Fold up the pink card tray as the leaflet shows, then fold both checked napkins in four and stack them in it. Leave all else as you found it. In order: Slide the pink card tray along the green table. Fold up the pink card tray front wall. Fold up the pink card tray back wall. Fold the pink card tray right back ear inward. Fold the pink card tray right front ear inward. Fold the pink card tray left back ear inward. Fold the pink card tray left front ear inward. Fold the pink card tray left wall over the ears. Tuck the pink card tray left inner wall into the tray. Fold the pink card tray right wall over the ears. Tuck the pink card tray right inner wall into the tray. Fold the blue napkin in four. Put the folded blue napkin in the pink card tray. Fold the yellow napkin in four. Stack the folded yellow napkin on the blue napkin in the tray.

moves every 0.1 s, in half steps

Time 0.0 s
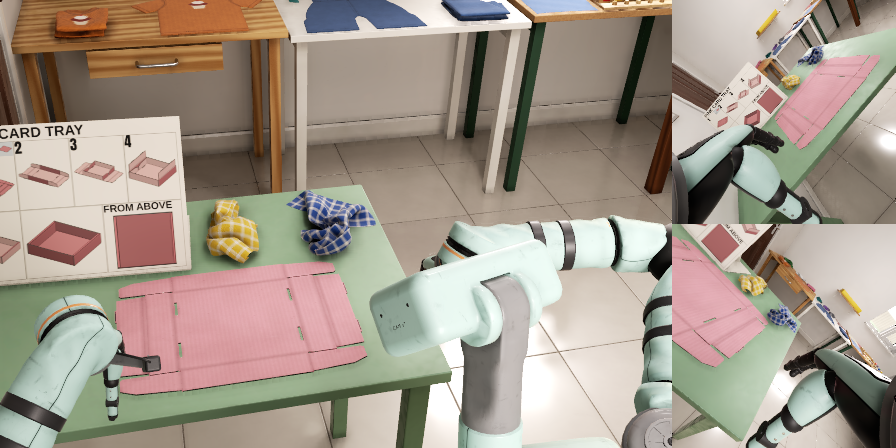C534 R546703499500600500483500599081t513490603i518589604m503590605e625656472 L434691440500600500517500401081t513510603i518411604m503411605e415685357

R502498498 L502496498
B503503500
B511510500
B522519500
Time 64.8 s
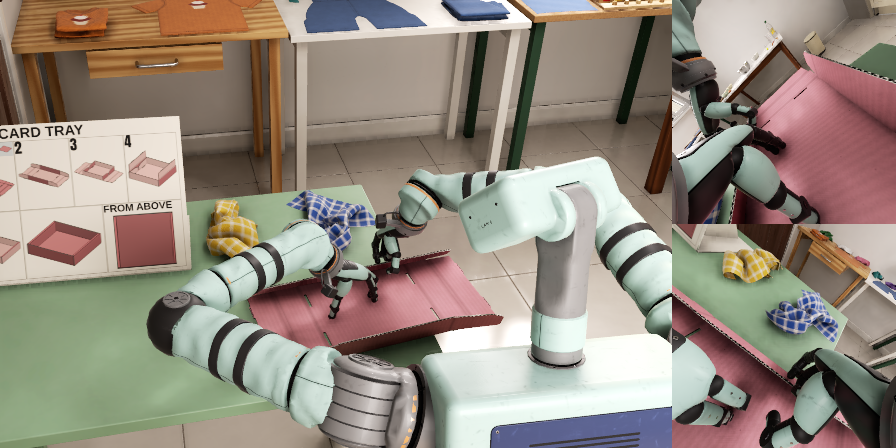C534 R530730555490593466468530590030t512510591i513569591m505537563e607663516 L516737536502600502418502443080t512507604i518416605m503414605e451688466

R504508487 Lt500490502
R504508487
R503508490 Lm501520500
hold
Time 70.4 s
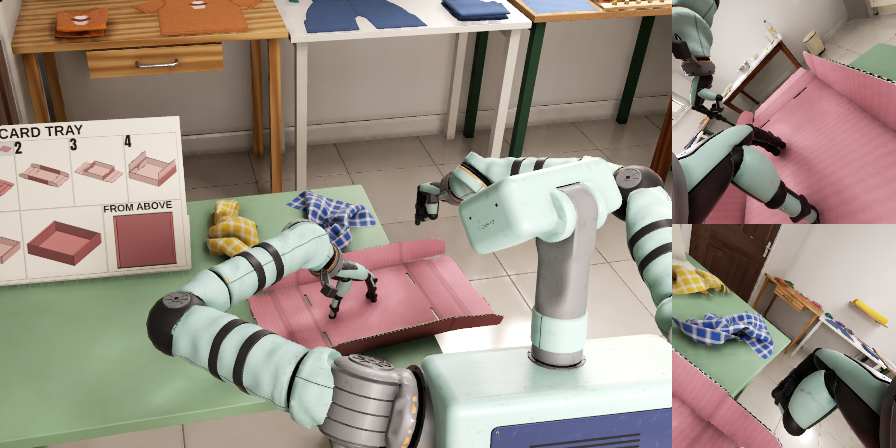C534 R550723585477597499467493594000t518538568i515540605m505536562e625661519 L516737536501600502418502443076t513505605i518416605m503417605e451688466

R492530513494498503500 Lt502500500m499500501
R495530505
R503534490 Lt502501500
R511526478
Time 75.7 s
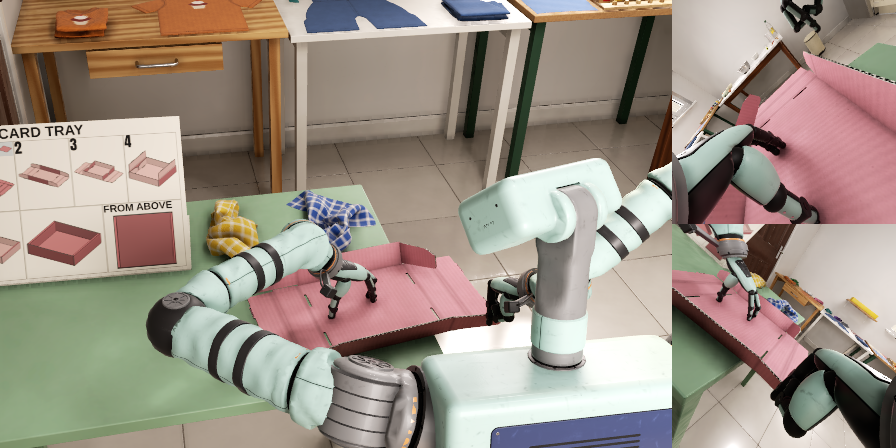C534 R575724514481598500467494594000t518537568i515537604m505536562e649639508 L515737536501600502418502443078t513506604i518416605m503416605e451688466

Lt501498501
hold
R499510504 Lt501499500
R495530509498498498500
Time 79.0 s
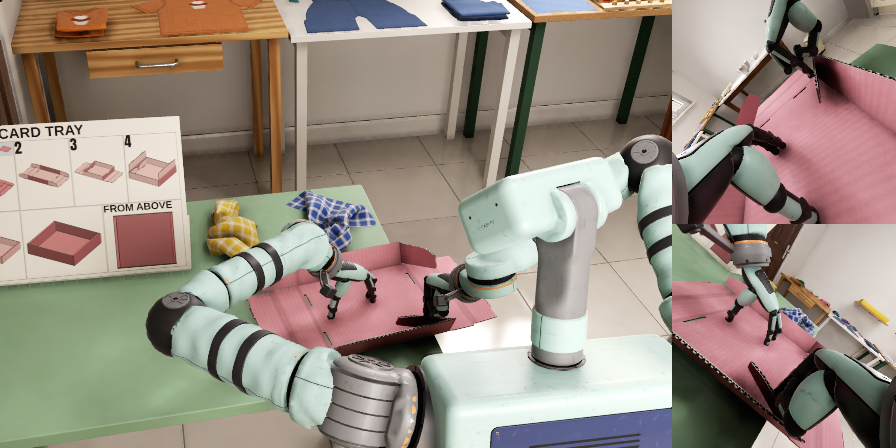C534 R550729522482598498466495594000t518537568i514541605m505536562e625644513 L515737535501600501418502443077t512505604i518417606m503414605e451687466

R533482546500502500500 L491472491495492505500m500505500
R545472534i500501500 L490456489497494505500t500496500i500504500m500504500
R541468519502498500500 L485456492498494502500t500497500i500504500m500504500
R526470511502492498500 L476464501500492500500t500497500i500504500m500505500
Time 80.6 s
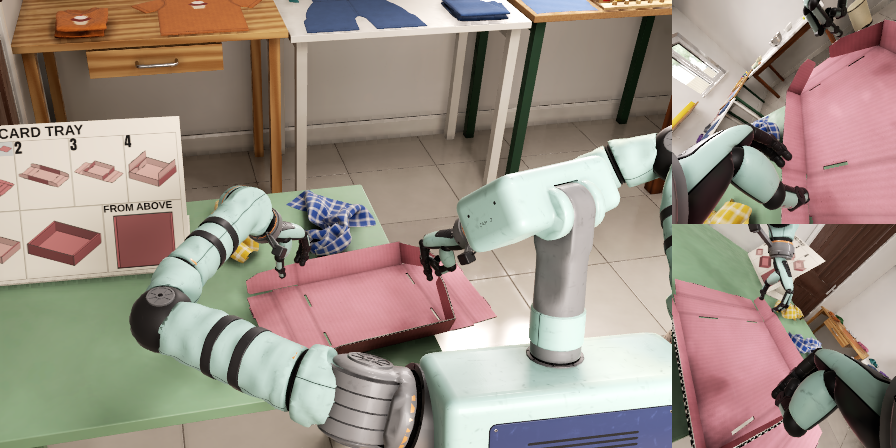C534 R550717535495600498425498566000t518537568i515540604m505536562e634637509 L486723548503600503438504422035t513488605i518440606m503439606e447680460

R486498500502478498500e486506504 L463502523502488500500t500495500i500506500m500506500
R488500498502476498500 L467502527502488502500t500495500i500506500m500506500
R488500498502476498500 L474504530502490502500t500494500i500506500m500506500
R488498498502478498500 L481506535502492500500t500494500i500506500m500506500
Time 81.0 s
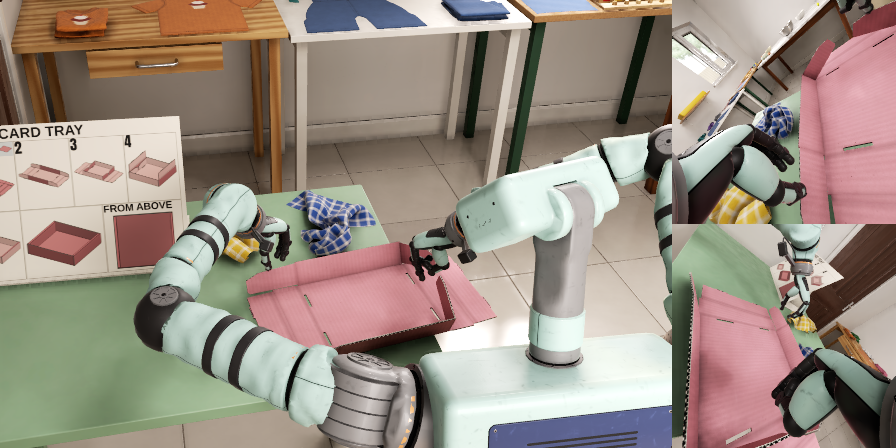C534 R547718535498600499414499552000t518537568i515540604m505536562e631638510 L478725554503600504445505417023t513482605i518448606m503446606e449682462

R486498498502478498500 L485508538500492500500t500494500i500506500m500506500
R486498498502478498500 L485510540500492502500t500494500m500505500
R490498497502482498500 L490508530502494502500t500494500
Lt500494500
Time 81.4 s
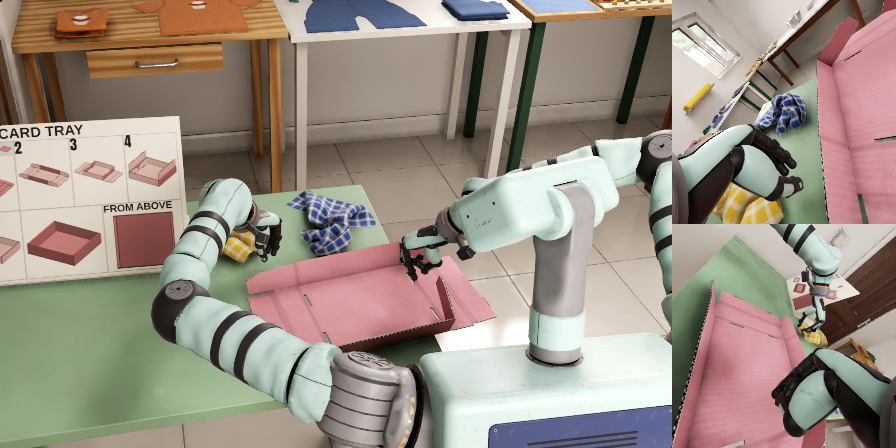C534 R543718535500600500407500537000t518537568i515540604m505536562e630642512 L475727563503600504449505414010t513475605i518453606m503453606e453685469

L502496500t500494500
Lt500493498i499504498m500503499
Lt500496500i500500499m500500499
Li500499500
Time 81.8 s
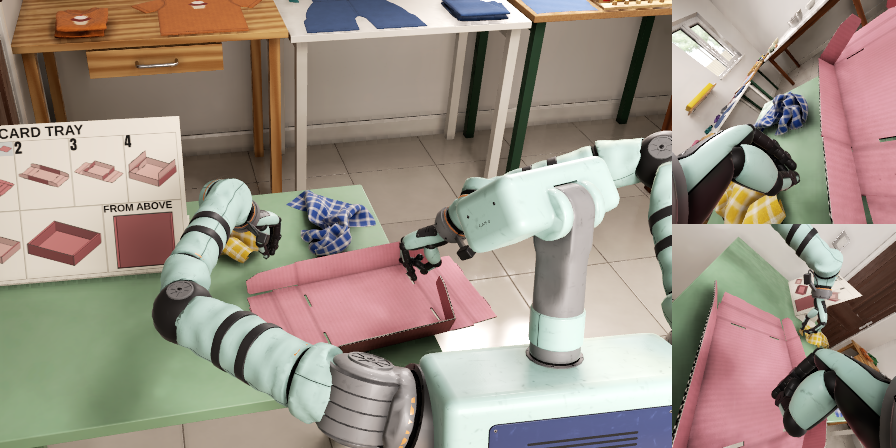C534 R543718535500600500407500537000t518537568i515540604m505536562e630642512 L475727563503600505449505414000t513468604i517456604m503455605e453685469

Lm500499500
R504496497
L502496498
hold
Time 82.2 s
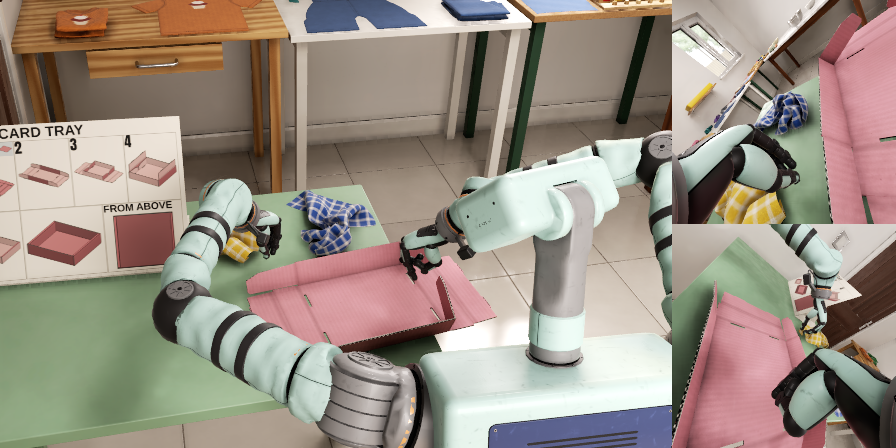C534 R543717535500600500407500537000t518537568i515540604m505536562e631642512 L474727563503600505449505414002t513468605i518453605m503453605e453685469

hold
Ri500498500
Rt500500507i499505502m500500504
Rt498493524i499522504m499501517
Rt496472535i500539502m498519535
Rt496457528i503537499m499547537
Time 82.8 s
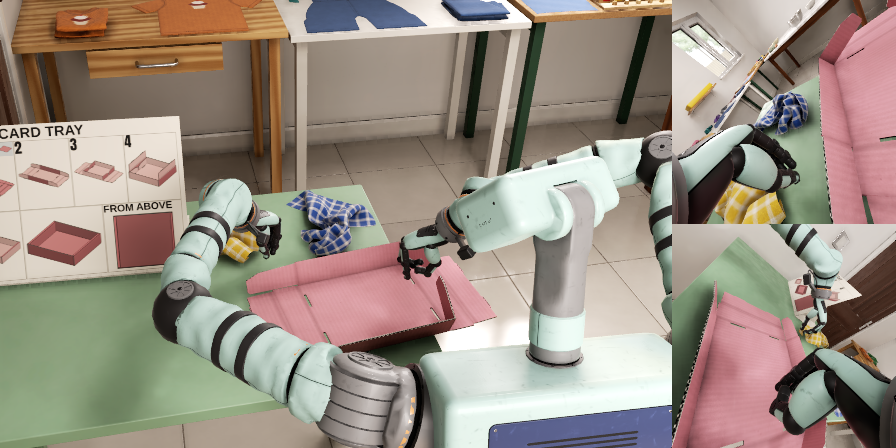C534 R543717535500600500407500537007t516531591i513561608m504538582e631642512 L474727563503600505449505414002t513468605i518453605m503453605e453685469

Rt497461513i503527496m499545524
Rt499475500i503515496m500534507
Rm500516500
hold
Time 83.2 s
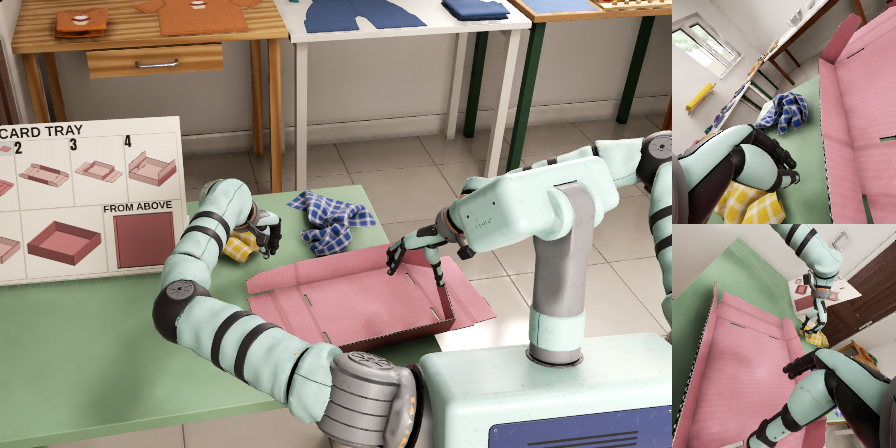C534 R543717535500600500407500537080t513492604i517585606m503585606e631642512 L474727563503600505449505414002t513468605i518453605m503453605e453685469

Ri501504499
R504502497
R501524496
R499548494
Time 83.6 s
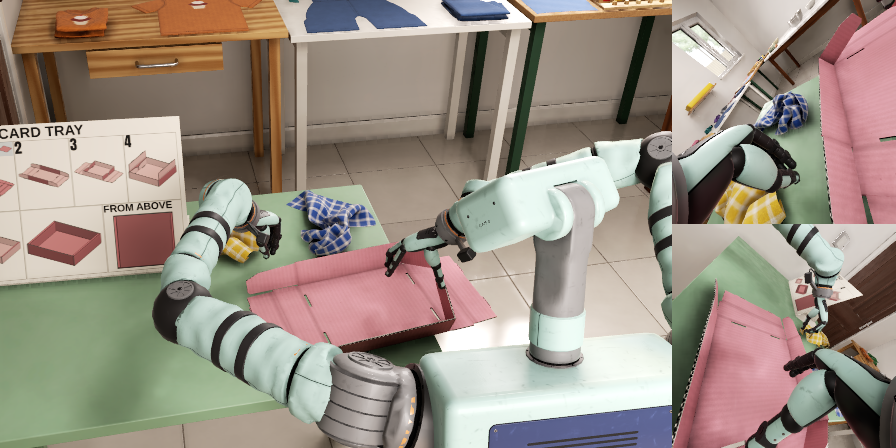C534 R543720535500600500407500537081t513490603i518589604m503589605e630643513 L474727563503600505449505414002t513468605i518453605m503453605e453685469

R499558494
R499556494
R501550496
R503542495
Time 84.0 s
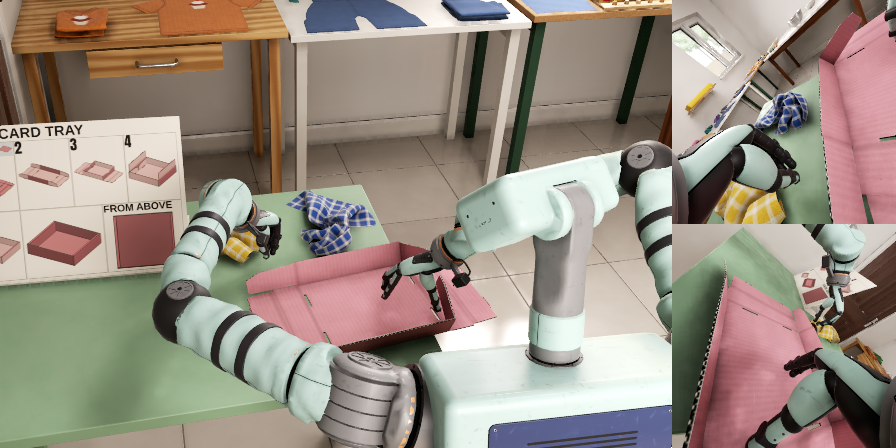C534 R543733534500600500407500537081t513490603i518589604m503589605e626649515 L474727563503600504449505414002t513468605i518453605m503453605e453685469

R503522495e489516506
Re492504501
hold
R504498497500498500500
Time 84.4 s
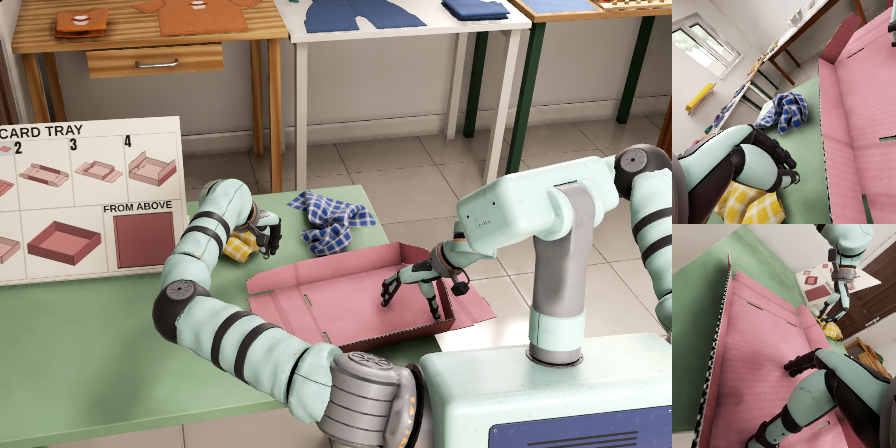C534 R543736534500600500407500537081t513490603i518589604m503589605e624650516 L474727563503600505449505414002t513468605i518453605m503453605e453685469

hold
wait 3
R501498496
hold
R503496495
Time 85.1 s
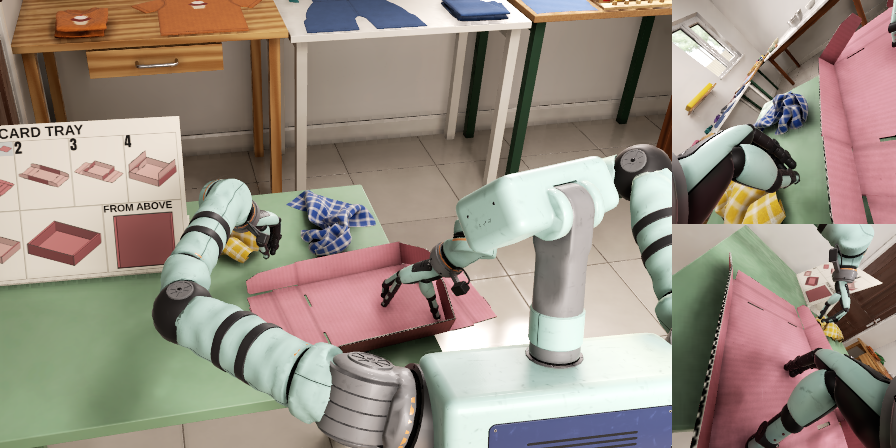C534 R543736534500600500407500536081t513490603i518589604m503589605e624650516 L474727563503600505449505414002t513468605i518453605m503453605e453685469

R503496495
hold
hold
R502500498
R502504498
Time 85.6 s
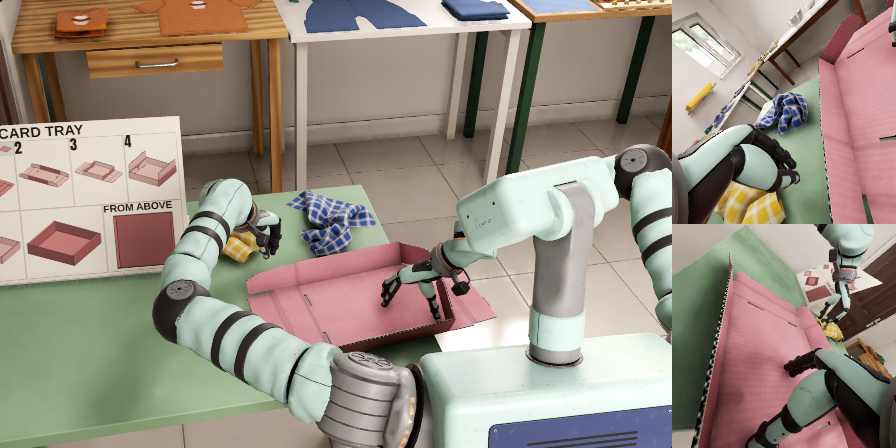C534 R543736534500600500407500536081t513490603i518589604m503589605e625650516 L474727563503600505449505414002t513468605i518453605m503453605e453685469

R501504496
R503502495
L502498500
hold
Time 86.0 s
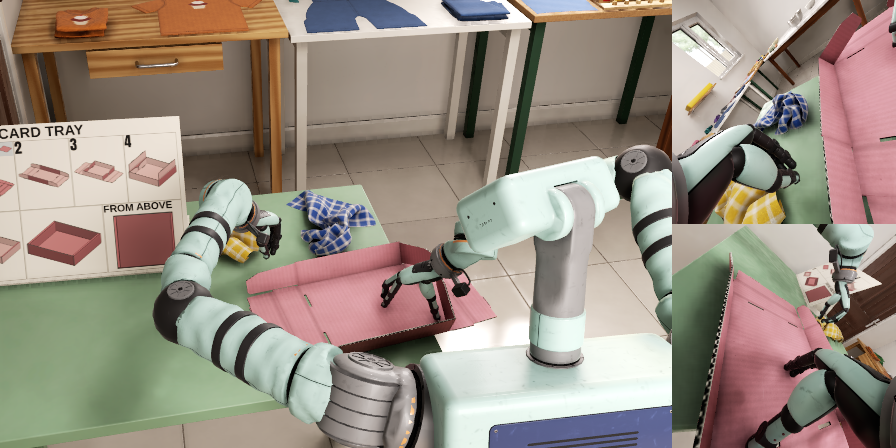C534 R543736534500600500407500536081t513490603i518589604m503590605e625650516 L475727563503600505449505414002t513468605i518453605m503453605e453685469

hold
hold
L506504487
R501504496 L511512476502500500500
L506508471e487498478
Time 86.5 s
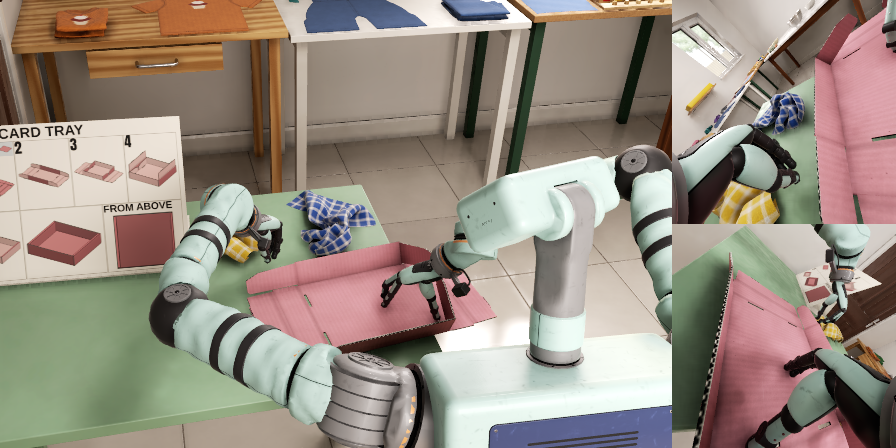C534 R543736534500600500407500536081t513490603i518589604m503589605e625650516 L475729561503600505450506414002t513467605i518453605m503453605e451686467

Rm501501501 L500502470e487492478
Rm501501501 L500498470
L500498472
R504504497500500498500 L504496471
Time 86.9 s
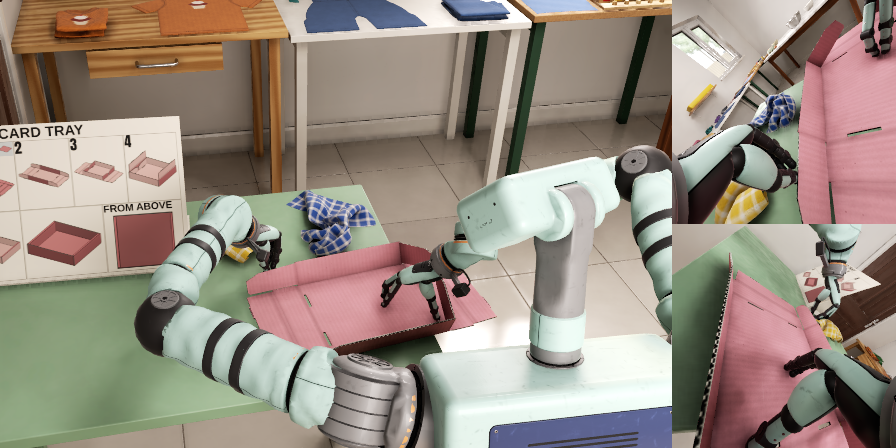C534 R543736534499600500407499536081t513489603i518589604m503589605e625650516 L475730554503600506450506414002t513467605i518453605m503453605e448684461

L508496471
R503504495 L510496472t500501499
L512496472
Rm500501500 L522494467
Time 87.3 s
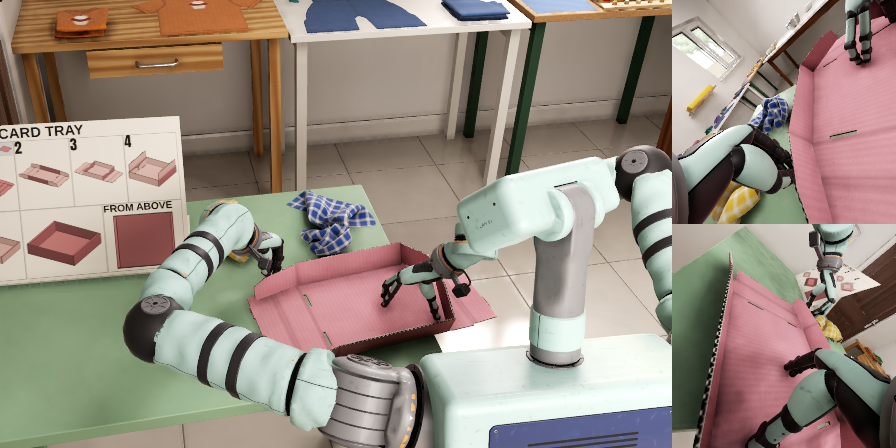C534 R543736534499600501407499536081t513489603i518589604m504589605e625650516 L477730548502600506450506414001t513467604i518453605m503453605e446682456

L533494463t500502500
L540492468
L548490479500500498500
Rm500501500 L551492491
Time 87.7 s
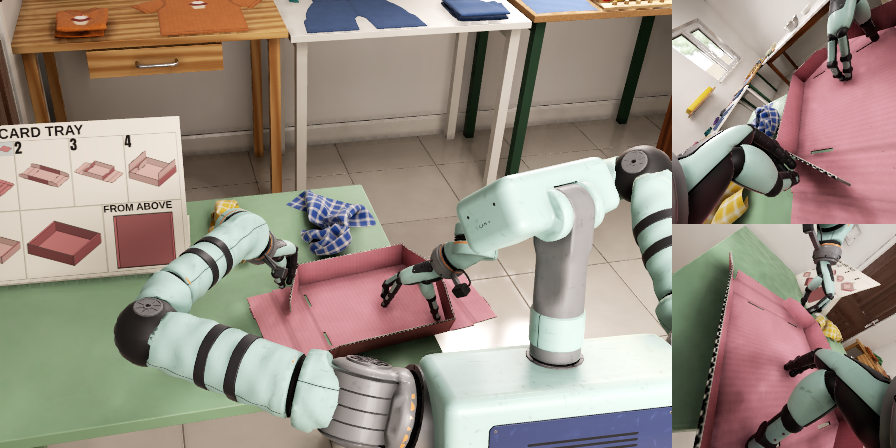C534 R543736534499600501407499536081t513489603i518589604m504590605e625651516 L484729542503600506450506414003t512468604i518453605m503453605e444679452

L553496501500500500500t500499500
L548498510
L542498514
Rm500501501 L537500519
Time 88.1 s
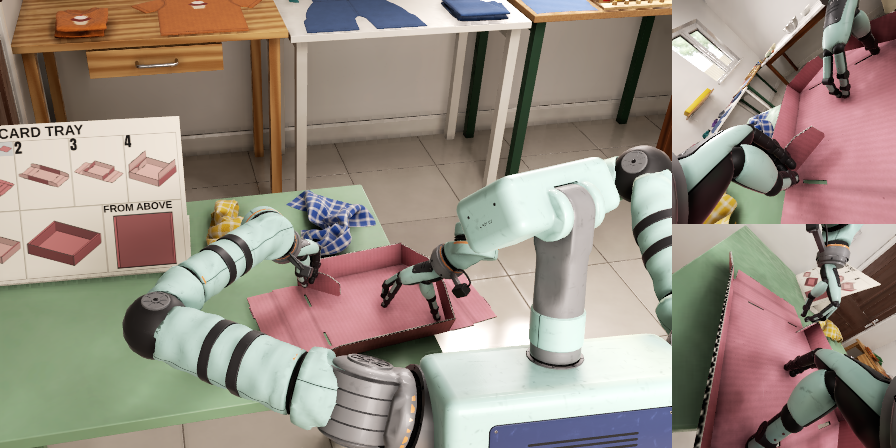C534 R543736534499600500407499536081t513489603i518589604m504590605e625651516 L495728543503600506450506414001t513468604i518454605m503454605e446680457

L529500522m500499501
L516498514
hold
R501504496 L502496500
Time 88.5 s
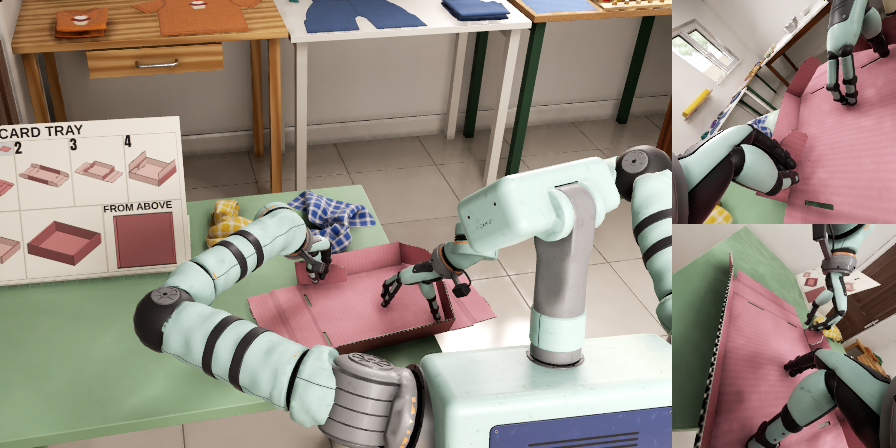C534 R543736534499600501407499536081t513489603i518589604m504590606e625650516 L499729546503600506450506414002t513468604i518454605m503454605e448682461

Lm500499500
hold
L499496496
L482492486
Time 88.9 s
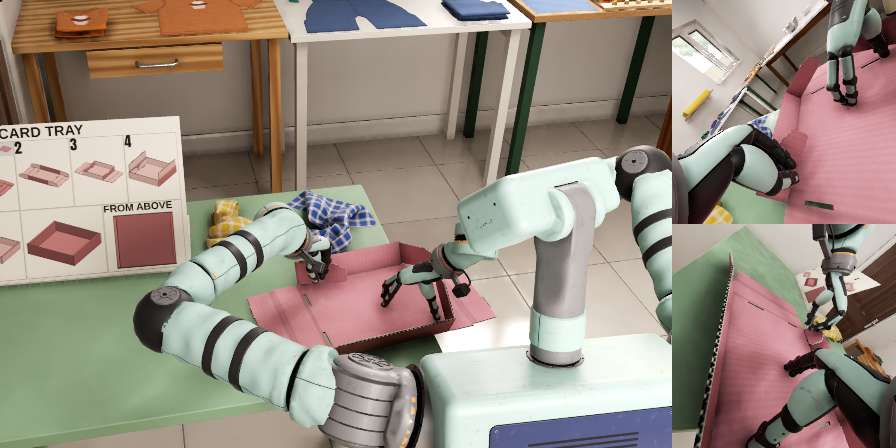C534 R543736534499600501407499536081t513489603i518589604m504590606e625650516 L499728546503600506450507414002t513468604i518454605m503453605e448682461

Rm500501500 L464486477
L455482480
L450478491
L450474505m500501500
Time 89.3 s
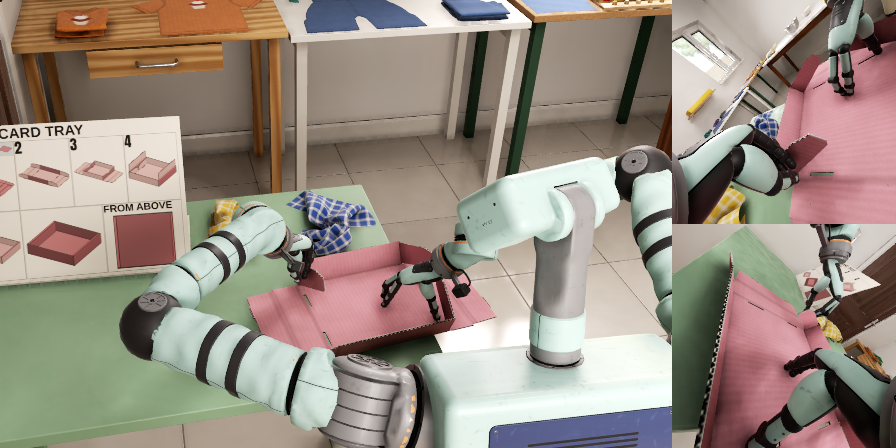C534 R543736534499600501407499536081t513489603i518589604m503590605e625651516 L489725543503600506450507414002t513468604i518454605m503453605e445679454

Rm500501500 L455472508500502500500
L471476480500508500500
L486482445498514500500
L494482430498518502500
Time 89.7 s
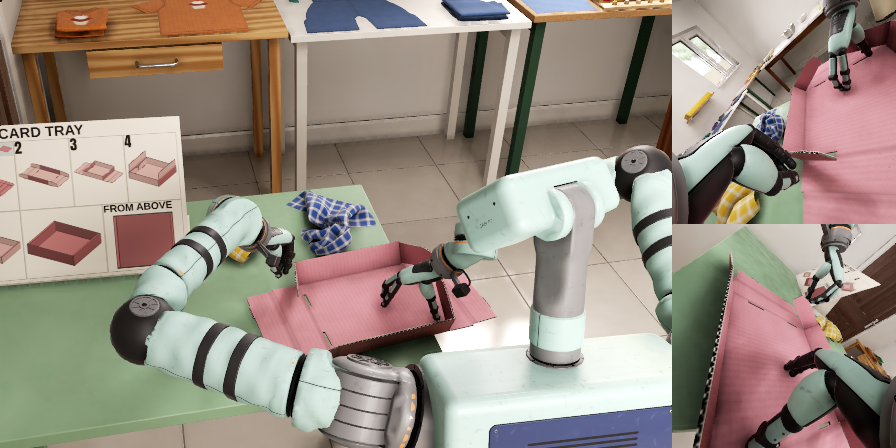C534 R543736534499600500407499536081t513489603i518589604m504590605e625650516 L482721540504600506446507416001t513468604i518454605m503454605e443676448

L498486428498520502500
L512492428496522501500
Rm500501500 L528500427496526501500
L536502426496528503500
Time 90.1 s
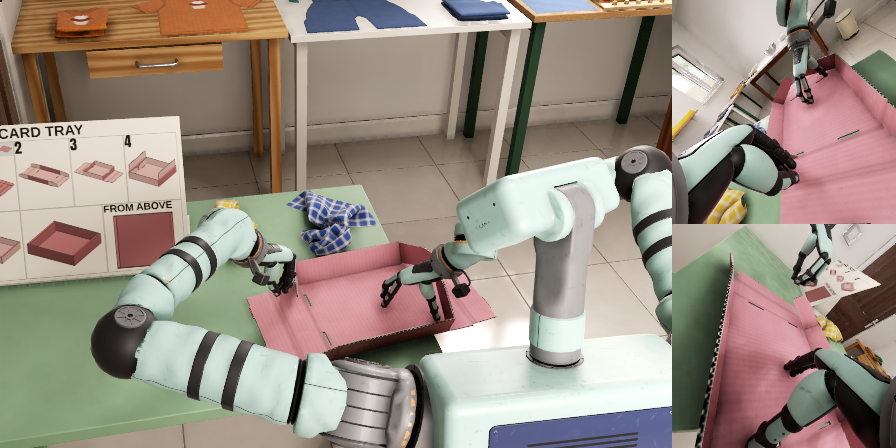C534 R543736534499600500407499536081t513489603i518589604m503590605e625651516 L484719522503600504431505427001t513468604i518454605m503454605e442670437

L536502424496528503500
L536502424496528503500
L536504424494528503500
L536504424494528503500
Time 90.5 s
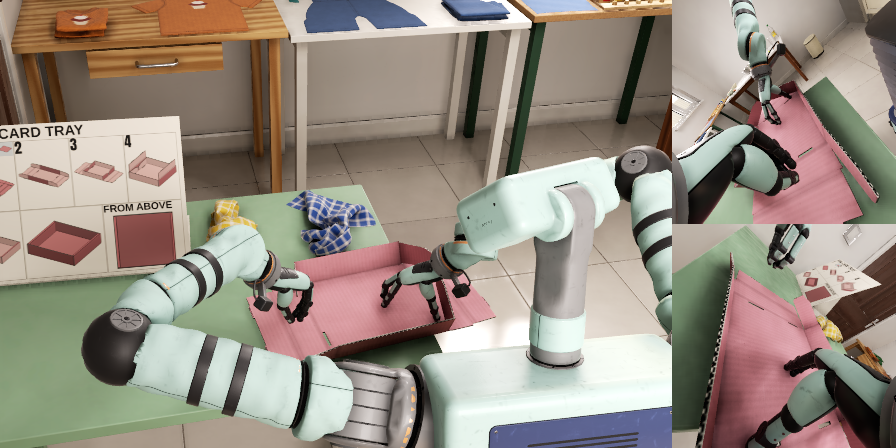C534 R543736534499600500407499536081t513489603i518589604m503590605e625651516 L491720506500600502418501443001t512468604i518454605m503454605e442663428

R504504497m500500501 L536504426496526501500
L536512439498516500500
L536520455
Rm500499501 L537524461
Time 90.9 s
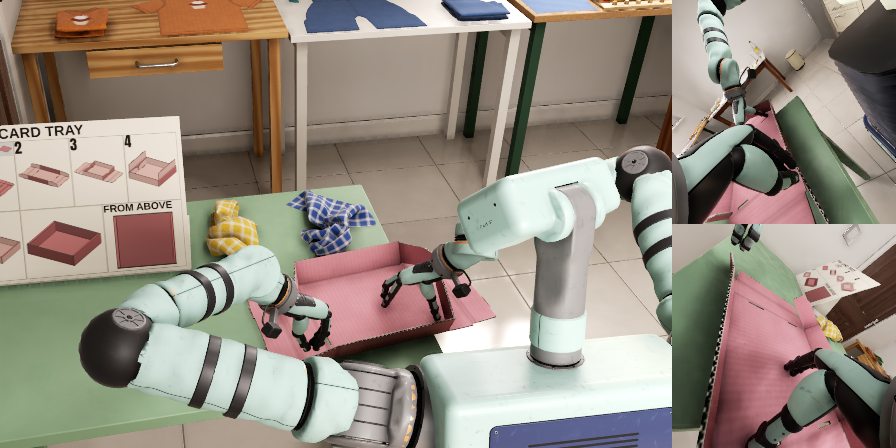C534 R543736534499600501407499536081t513489603i518589604m503591605e625651516 L499723493500600501411500454001t513468604i518454605m503454605e444658422

L534522465
R501506496 L521512477
Rm500499500
R503504495
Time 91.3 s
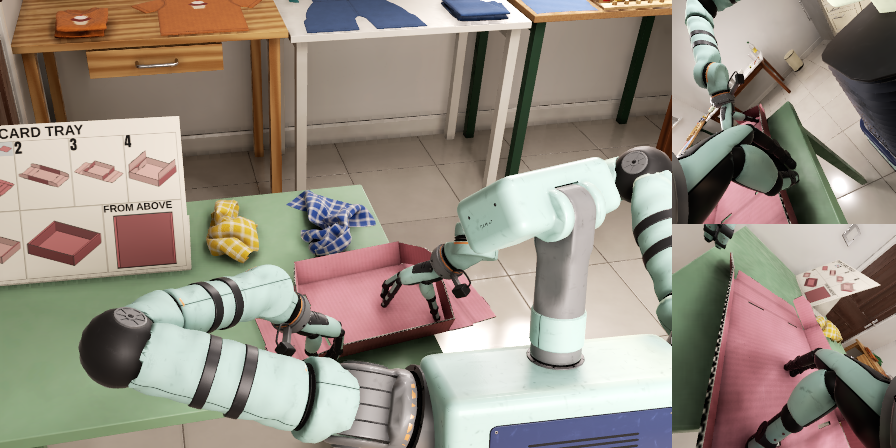C534 R543736534499600501407499536081t513489603i518589604m503590605e625651516 L503727488500600500411500454001t513468604i518454605m503454605e444657421

Rm501499500 L502498500
Rm501498501
R503504495 L502498500
L498508502
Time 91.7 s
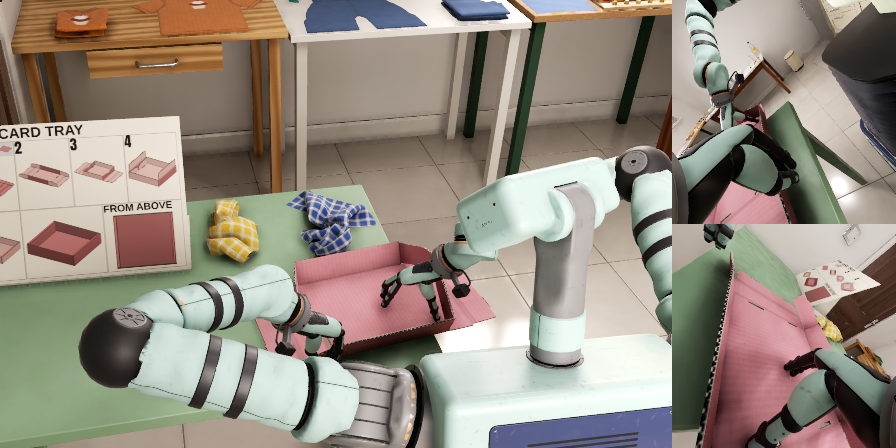C534 R543737534499600501407499536081t513489603i518589604m503591605e625651516 L503727488500600500411500454001t513468604i518454605m503454605e444657422

L493516507498500500500
L481512521
Rm500497501 L470506530
L474500532
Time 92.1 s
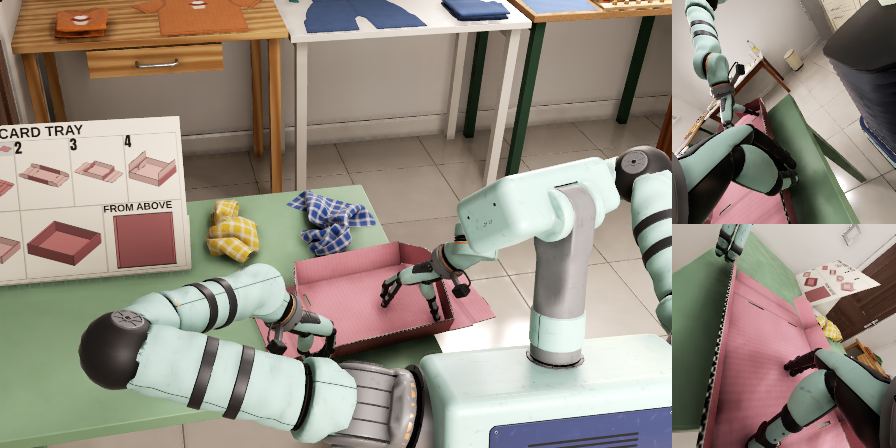C534 R543736534499600501407499536081t513489603i518589604m503591605e625651516 L499730492500600499411500454001t512468604i518454605m503454605e443661425

L485496526
L489496524m500499500
Rm501497501 L489496526
Rm501496501 L493494537e494522529
